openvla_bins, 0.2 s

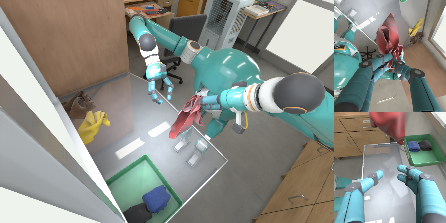R -13 -56 685, 29 94 16, -82 33 -47, 31, tips 0 -24 146, 12 23 147, -12 23 147. L 115 -27 489, -50 2 86, -86 -8 -50, 0, tips 0 7 146, 12 -3 147, -12 -3 148. Base. Camera 1574, 12 -61 -78

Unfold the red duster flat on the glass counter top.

128 128 128 128 128 128 62 128 128 128 128 128 128 128 128 128 128 130 131 110 133 149 0 128 128 128 128 128 128 128 128 128 128 128 128
